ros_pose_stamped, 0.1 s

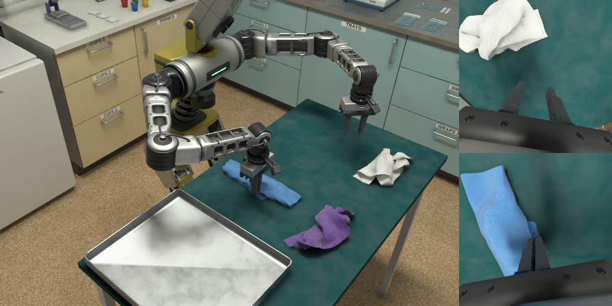R 405 -161 27, 0 0 -100, -2 -100 0, 3. L 541 199 121, 0 0 -100, -71 -70 0, 40. Base. Camera 1016 -1039 1003, -50 61 -62, 77 64 1
right_pose: {position: {x: 0.4053, y: -0.1612, z: 0.0272}, orientation: {x: -1.000, y: 0.008, z: 0.001, w: 0.002}}
right_gripper: {position: 0.0027}
left_pose: {position: {x: 0.5407, y: 0.1989, z: 0.1214}, orientation: {x: 0.922, y: -0.387, z: 0.000, w: 0.002}}
left_gripper: {position: 0.0401}
base: {forward: 0.0000, left: 0.0000, turn_left: 0.000}

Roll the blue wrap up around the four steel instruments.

right_pose: {position: {x: 0.4055, y: -0.1612, z: 0.0270}, orientation: {x: -1.000, y: 0.008, z: 0.001, w: 0.002}}
right_gripper: {position: 0.0000}
left_pose: {position: {x: 0.5405, y: 0.1990, z: 0.1214}, orientation: {x: 0.922, y: -0.387, z: 0.000, w: 0.002}}
